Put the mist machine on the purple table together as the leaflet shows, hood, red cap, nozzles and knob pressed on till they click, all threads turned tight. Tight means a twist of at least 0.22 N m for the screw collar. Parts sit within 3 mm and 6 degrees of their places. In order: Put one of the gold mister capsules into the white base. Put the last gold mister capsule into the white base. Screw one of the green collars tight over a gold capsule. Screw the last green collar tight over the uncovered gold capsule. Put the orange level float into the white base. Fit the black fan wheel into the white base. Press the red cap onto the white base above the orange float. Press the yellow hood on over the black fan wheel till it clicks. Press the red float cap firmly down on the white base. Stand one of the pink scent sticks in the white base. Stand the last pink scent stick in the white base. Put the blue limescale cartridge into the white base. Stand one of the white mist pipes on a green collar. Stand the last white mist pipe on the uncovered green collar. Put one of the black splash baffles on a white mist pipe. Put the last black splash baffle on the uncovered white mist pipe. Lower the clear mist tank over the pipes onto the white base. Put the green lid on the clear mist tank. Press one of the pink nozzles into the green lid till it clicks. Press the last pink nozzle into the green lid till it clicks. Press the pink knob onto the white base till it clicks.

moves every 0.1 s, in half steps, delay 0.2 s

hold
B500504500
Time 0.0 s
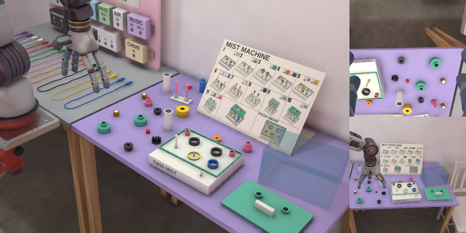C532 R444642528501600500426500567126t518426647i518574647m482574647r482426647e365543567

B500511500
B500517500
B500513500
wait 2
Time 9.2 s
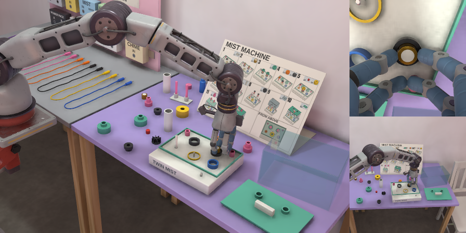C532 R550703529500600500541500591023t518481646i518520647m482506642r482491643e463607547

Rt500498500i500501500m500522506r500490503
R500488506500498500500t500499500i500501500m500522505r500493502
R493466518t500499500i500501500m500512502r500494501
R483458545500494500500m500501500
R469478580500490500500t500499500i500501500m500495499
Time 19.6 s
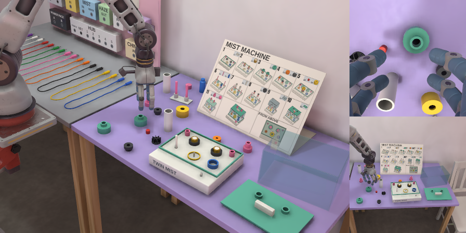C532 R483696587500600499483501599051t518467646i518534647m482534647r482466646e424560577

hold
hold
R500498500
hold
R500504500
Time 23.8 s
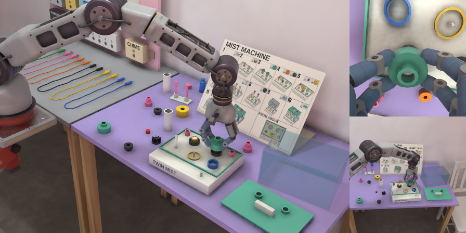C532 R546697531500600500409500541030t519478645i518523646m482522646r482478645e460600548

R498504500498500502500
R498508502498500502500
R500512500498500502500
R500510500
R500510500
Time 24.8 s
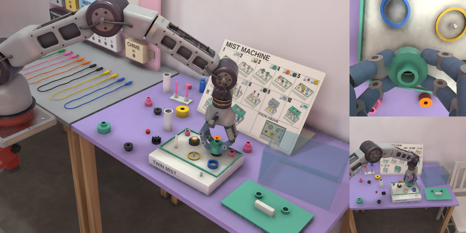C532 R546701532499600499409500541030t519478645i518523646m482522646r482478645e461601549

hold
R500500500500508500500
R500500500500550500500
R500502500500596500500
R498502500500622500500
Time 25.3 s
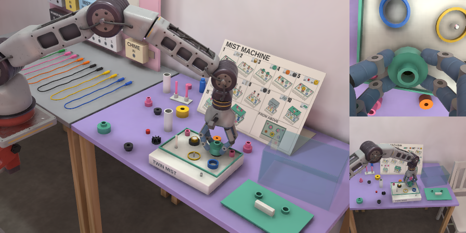C532 R545702531499600499409500542030t519478645i518523646m482522646r482478645e461602549

R498502502500626500500
R498502502500628502500
R498502502500628502500
R498502502500628500500i501464483m501464482r501536483
R498502502498628500500i501464483m501464482r501536483
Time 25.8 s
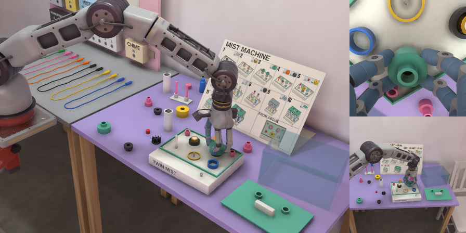C532 R545702531499600500484500599030t519477645i518523646m482522646r482477645e461602548

R498502504500628500500i501464483m501464482r501536483
R498502504500628500500i501464483m501464482r501535483
R498502504500628500500i501464483m501464482r501536483
R500502504500628500500i501464483m501464482r501535483
R500502504500628500500i501464483m501464482r501535483
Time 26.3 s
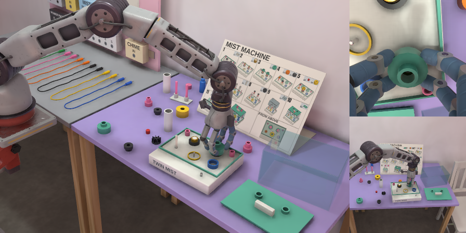C532 R545702531500600501582499558030t519477645i518523646m482522646r482477645e461601548

R500502506500628500500t499525490i501464483m501464482r501535483
R502502506500628500500i501464483m501464482r501535483
R502502506500628500500i501464483m501464482r501535483
R502502504500628498500t499524490i501465483m501465482r501535483
R502502504500628498500i501465483m501465482r501535483
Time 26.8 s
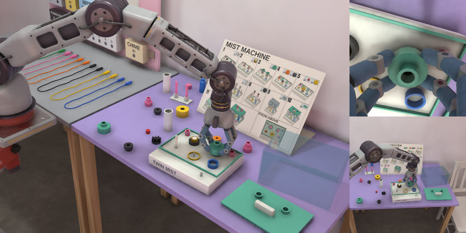C532 R545702531501600501588500452030t519477646i518523646m482522646r482477645e460601548

R502502504500628500500i501465484m501465483r501534484
R502502504500628500500i501465484m501465483r501534484
R502502504498628500500i501465483m501465482r501534483
R502502502498628500500t500519493i501472489m501472488r501527489
R502502502498628500500t500506498i500490497m500490497r500510497
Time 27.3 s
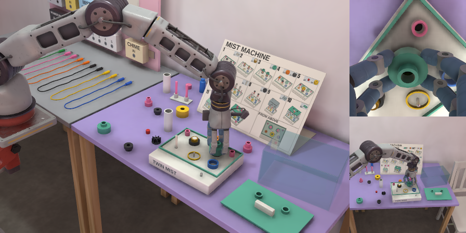C532 R545702531501600500495500400030t518477646i518523646m482522646r482478645e460601548

R502502502498628498500t500499500i500500501m500500501r500500501
R502502502498628500500i500500499m500501500r500499500
R502502500500620500500t500499500i500500499r500499500
R500500500502580500500t500499500r500499500
R500494500502526498500t500497500i500502500m500501500r500497500
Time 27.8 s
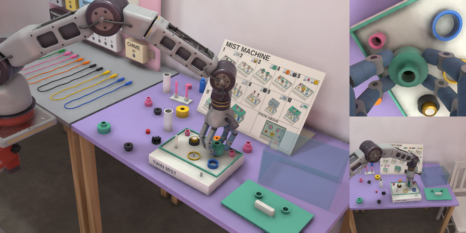C532 R545702532500600498408500461034t519476646i518526646m482525647r482476646e461601549

R500492502502456500500t500496500i500503501m500503500r500496500
R500492500500404500500i500504501
R500496500500378500500t500499500i500502500
R500498500500372500500
R500500500500372500500t500499500m500502500r500499500
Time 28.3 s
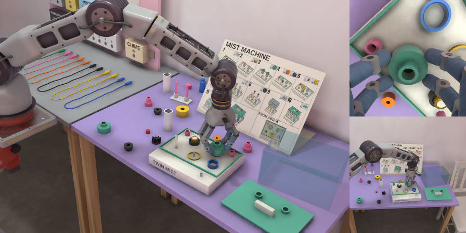C532 R545701532500600500407500463041t519471646i518529646m482527646r482472646e460601548

R500500500502372500500r500498500
R500500500502372500500m500502500
R500500500500372500500i500501500
R500500500500372500500t500499501i500501501
R500500500500372502500
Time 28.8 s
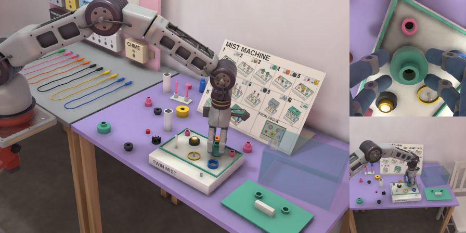C532 R545701532501600500492500400043t519470646i518530646m482530646r482470646e460600548

R500500500500372502500
R500500500502372500500
R500500500502372500500
R500500500502372500500
R502500500500372500500
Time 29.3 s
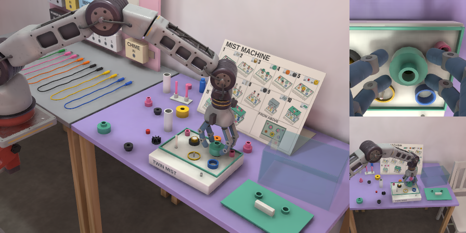C532 R545701532500600500586500449045t519469647i518531647m482530646r482470646e460601548

R500500500500372500500
R500500500500372500500
R500500500500372500500
R500500500500372502500
R500500500500372502500
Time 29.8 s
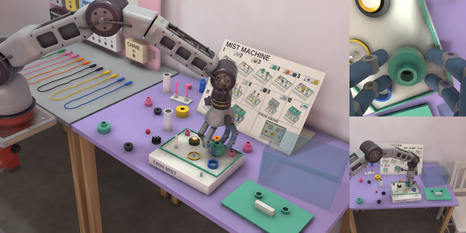C532 R545701532500600500589500545045t519469647i518531647m482530646r482470646e460601548

R500500500502372500500
R500500500502372500500
R500502500500372500500
R500504502500372500500t500502500i500498500m500499500r500501501
R500506500500372500500t500505500i500494500m500495500r500504501
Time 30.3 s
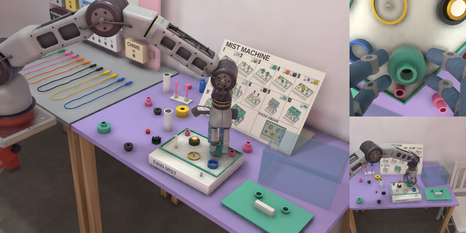C532 R545701532500600500487500599045t519469647i518531647m482530646r482470646e460601548

R500506500500380500500t500505500
R500504500500422500500t500505500i500494500m500495500r500505500
R500502500500468500500t499500500i500499500m500495500r500506500
R500500500500494500500t500505499i500492498m500494499r500507498
Rt500512496i500482494m500485495r500516494
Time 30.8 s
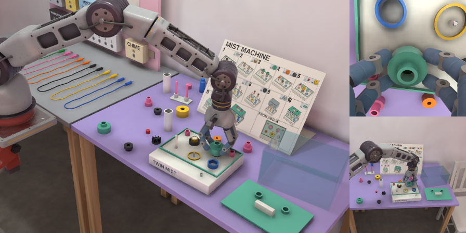C532 R545702532500600500410500543036t519474647i518526647m482526646r482474647e461601548

Rt500519493i500473489m500477491r500524490
R500500500500526500500t500520492i500472488m500475489r500526489
R500498500500574500500t499518493i500473489m500477491r500525490
R500498500500612500500
R500498500500626500500t499520493i500471488m500475490r500527489
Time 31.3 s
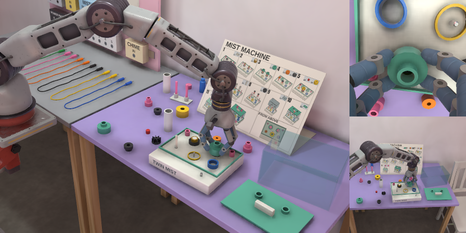C532 R545702532500600500414500551031t519476646i518524646m482522645r482477646e461602548

R500498500500628500500t500523491i500467485m500471487r500531486
R500498500500628500500t500525489i500464483m500467485r500534484
R498498502498628500500t500526489i500463482m500466484r500535483
R498498502498630500500i500464482m500467484
R498498502500630500500i500465483m500468485
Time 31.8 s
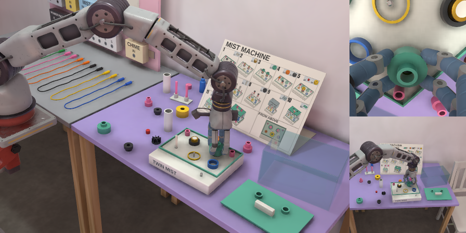C532 R546703531500600500506500600030t519477646i518523646m482521645r482477646e461602548

R498498502500628500500t499525489m500469485r500534484
R498498502500628500500
R498498502500628500500t499524490i500466484m500470486r500533485
R498498504500628500500
R498498504500628500500
